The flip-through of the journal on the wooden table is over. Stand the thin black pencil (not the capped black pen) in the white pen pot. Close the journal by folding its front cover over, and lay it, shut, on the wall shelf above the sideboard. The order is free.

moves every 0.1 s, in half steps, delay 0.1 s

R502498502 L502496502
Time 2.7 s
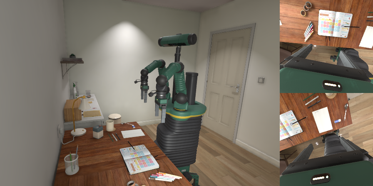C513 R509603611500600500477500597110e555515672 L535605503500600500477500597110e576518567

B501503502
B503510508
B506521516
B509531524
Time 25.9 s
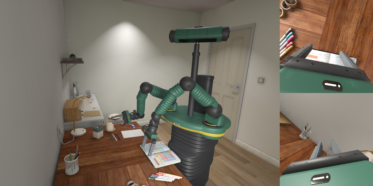C513 R444627546415501448470418549034e512558545 L513666501476597490464500593110e576538491

L516460457
L508478479
hold
hold
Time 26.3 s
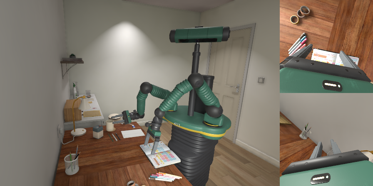C513 R444627546415500448470418549034e512558546 L517657492476597490465500594110e584533485

hold
hold
B495502500
B486506501
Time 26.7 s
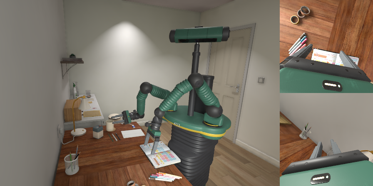C513 R444627546415501448469418549034e512558546 L517657492476597490464501593110e584533485

B475510501
R512488501 B466514501
B458517502
B451519502
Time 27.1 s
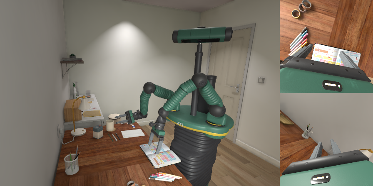C513 R454627549415501448469419549034e522557548 L527657495477597490464501593110e595533488

B446521502
B442522503
B440523503
B439523503
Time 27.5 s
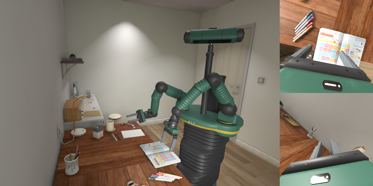C513 R478627555415501447469418549034e546557556 L552657502476597490463501593110e620533496

B440523502
B444521502
B449520502
B455517502
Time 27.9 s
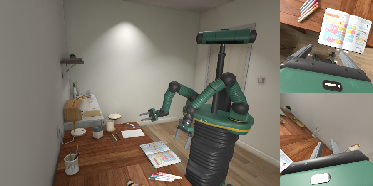C513 R503626563416500446469418549034e573557564 L576657510476597490463501593110e647533505

B463514502
B472511502
B481508501
B491504500
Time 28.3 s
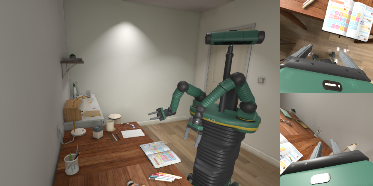C513 R523626569416500446469418548034e590558570 L597657516476597490462501593110e664533511

hold
hold
hold
hold
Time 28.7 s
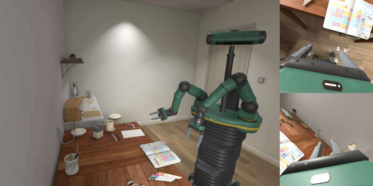C513 R525627569416501446468418548034e593558571 L599657517476597490462500593110e667533512

hold
hold
hold
hold
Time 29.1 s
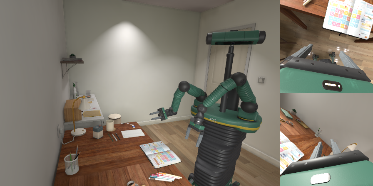C513 R525627570416500446468418548034e593557571 L599657517476597490462501593110e667533512

hold
R520508484504502502500 L498488478
R538522464508504505500 L493478453500502500500
R554536443511506507500 L489472431502504500500
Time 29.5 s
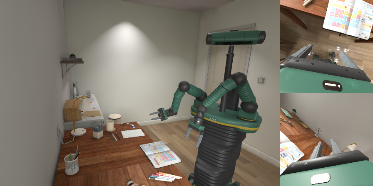C513 R526628568416501446469418548034e593558570 L599656515477597489462501593110e667533511

R563544434513506507500 L487466414502504500500
R567546430515506508500 L483462406500506500500
R567548430515508508500 L481460406500506500500
R567548430515508508500 L481460408500504500500
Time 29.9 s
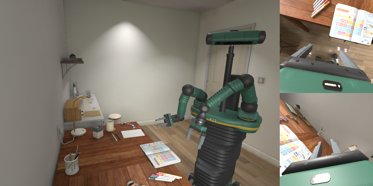C513 R538637555413501450475412541034e600564560 L595650498477597491466500594110e673535501

R567548430515506508500 L481462408500504500500
R567548430515506508500 L481462408500506500500e510534457
R567548430515508508500 L483462408e506538458
R567548430515508508500 L483462410500504500500
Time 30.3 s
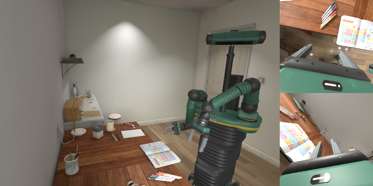C513 R552648540411502455483407531034e609572550 L590642478477597493469500595110e676541491

R567548430515506508500 L482464418500504500500
R567548432515506508500e532548479 L486472436498504500500
R567550432515506508500e511560491 L490480457
R561552432515506508500e504568496 L494486479e494516499
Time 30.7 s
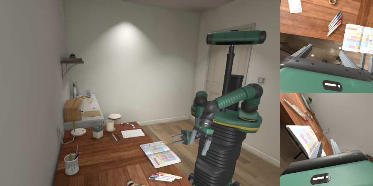C513 R567659524408501460490403521034e619582543 L587635460477597494472499596110e675548485

R553558433517504508500e506576499 L498494496e498504498
R543564434517502508500e512584501
R532570439517498508500e509590509
R521558452516498506500e505576513
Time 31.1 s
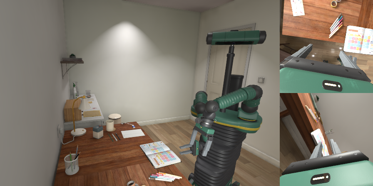C513 R578673509406500465497400508034e621598542 L586634457477597493473500596110e675550485

R513540467512498503500e499554514
R506520484
R500502496
hold
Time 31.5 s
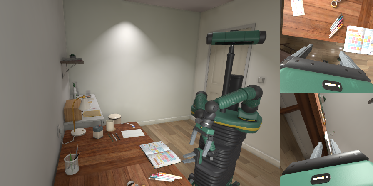C513 R582682502406500466500400500034e622610545 L586634457477597493472500596110e675550485

hold
hold
hold
R498498504 L500496504
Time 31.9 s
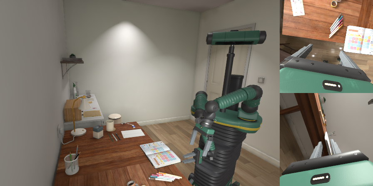C513 R582682501406500465500400500034e622610545 L586634457477597493472500596110e675550485

L499496506
R498498504
L500496504
hold
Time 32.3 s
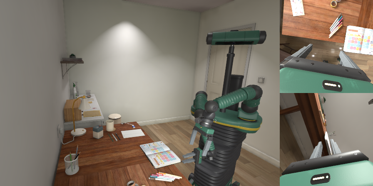C513 R581683502406500465500400500034e622610545 L586634458477597493472500596110e675549485

hold
R486496495
R469496487
R459498484
R457498484
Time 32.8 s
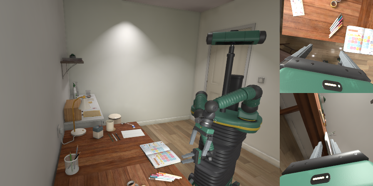C513 R578682500406500465500400500034e621610545 L586634458477597493472500596110e674549485

R461498486500498500500
R469496489498498500474
R484494494
R496492500496500500500
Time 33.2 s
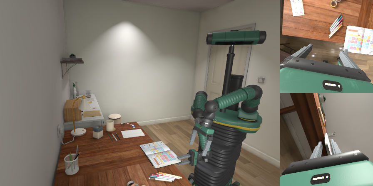C513 R570683497407500464500400500034e619610546 L586634458477597493472500596110e674549485

R502488502492500497500
R502482502488500495500
R500476504484500494500
R500470504479500492500
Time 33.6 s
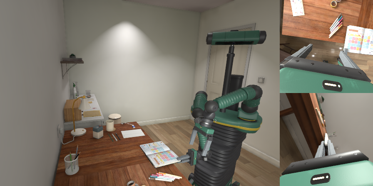C513 R569681496407500464498400505012e618608546 L586634458477597493472500596110e675549485

R497460508471500489504
R497454510465500486500
R495452514463502486500e469466511
R494452516463502486500e462468516
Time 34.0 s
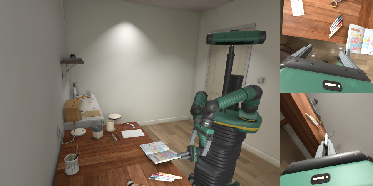C513 R569673497407500464490403524012e613601546 L586634458477597493472500596110e675549485

R492452519463502486500e464472517
R492454521463502486500e470470515
R489454525463502486500e468470519
R489458527463502486500e468472521
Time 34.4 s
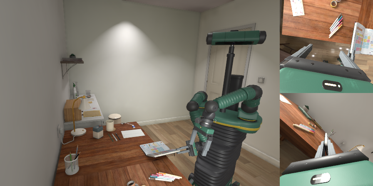C513 R568664500407500464481415549012e606594550 L586634458477597493472500596110e675549485

R489460529463502486500e483466512 Le498506500
R487462531463502486500e496460504
R486464535463502486500e502458500
R486466537463502486500e508456499
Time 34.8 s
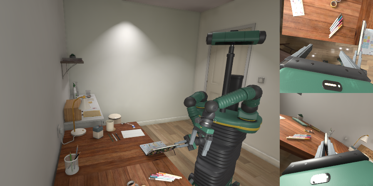C513 R565656506407500464473434570012e601586553 L586634458477597493472500596110e675549485

R486472539463500488500e506462501
R486474539463502488500e506468501
R484476541463502486500e510468499
R484480543463502486500e510472499
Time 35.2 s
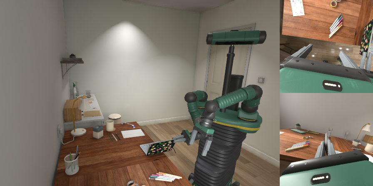C513 R562650514407500464467458585012e602576553 L586634458477597493472500596110e675549485

R483484545463502486500e510478499
R483486545463502486500e512482497
R483490545463502486500e510488497
R483494545463502486500e511492495
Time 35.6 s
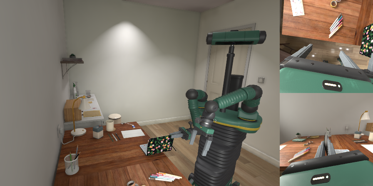C513 R559646522407500464464483592012e605570553 L586634458477597493472500596110e674550485

R485498545463502486500e511498493
R486502543465502486500e511502491
R486506543465502486500e509506491
R486508543463502484500e513512489
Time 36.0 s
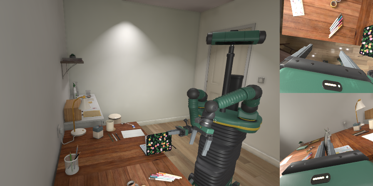C513 R555646532407500464464515592012e607569552 L586634458477597493472500596110e674549485

R486512541463502484500e511518489
R486516539463502484500e509522489
R486520539463500486500e507530487
R486522539465500486507e509536487
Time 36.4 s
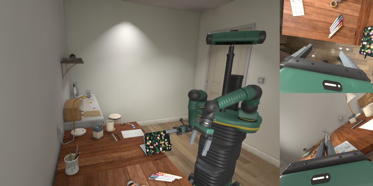C513 R552648540406500465467540586012e608572550 L586634458477597493472500596110e674549485

R486526537465500486500e509540487
R486532539467500487519e509548487
R486542541479500492500e514564485
R486550543488502497521e509574491 Le494504499
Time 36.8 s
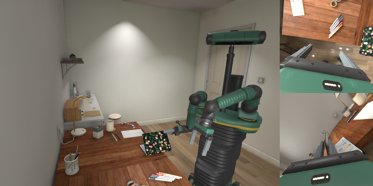C513 R549653549407500464473565571019e610580548 L586634458477597493472500596110e674550485

R488558537e511580495
R489560531498500500509e510576499
R491556531498500498500
R491548533496500498503
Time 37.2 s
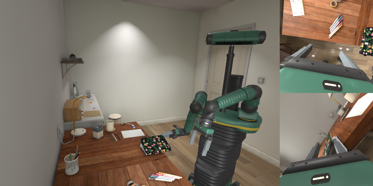C513 R545666557406500465475571565054e612597546 L586634458477597493472500596110e674549485

R488532537490500495500e493544513
R488516537488500495500e506532505
R494504523492500497500e506516501
Re502504500
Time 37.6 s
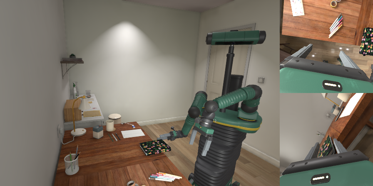C513 R543674565407500464477576561057e611607549 L586634458477597493472500596110e674549485

hold
hold
hold
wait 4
R502502504490500495503
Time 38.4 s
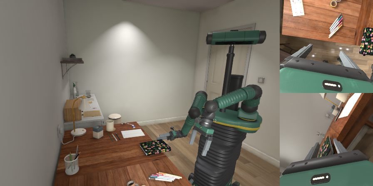C513 R543674566407500464477577560057e611608549 L586634458477597493472500596110e674549485

R503506508481500492506
R501510510473500489500e504516502
R501514508469498487500e510522501
R504514496465498486500
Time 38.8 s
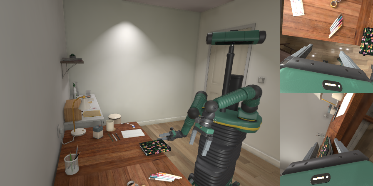C513 R543676567407500465481585550063e611610550 L586634458477597493472500596110e674549485

R506512482465500486491
R506508458465500486500
R508506437465498486486
R509506427465498486500
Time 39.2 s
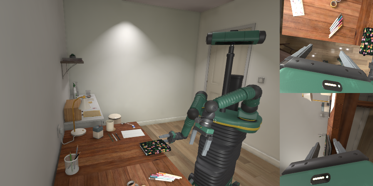C513 R543679563407500464490596526054e610610551 L586634458477597493472500596110e674549485

R509504427467500487496
R508502442473500487500
R506500460481498492500
R502500480490498495500
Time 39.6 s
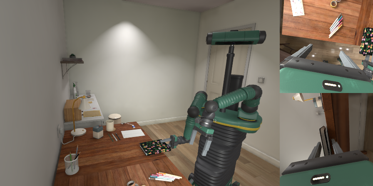C513 R545681548407500464499600503042e609606550 L586634458477597493472500596110e674549485

hold
R502498502500500500500
R502496502500500500460
R502496502500500500460
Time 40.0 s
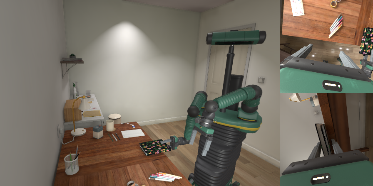C513 R545681545407501463501600498042e609605549 L586634458477597493472500596110e674549485

R500498502500500500460
R500498502500500500472
hold
hold
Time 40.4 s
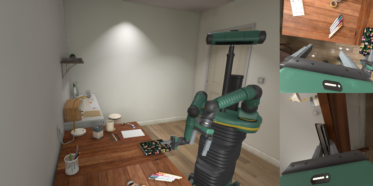C513 R545681545407500463501600498024e609605549 L586634458477597493472500596110e674549485

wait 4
Re468494519
Re429492547
R500498502e415496566
Re420500572
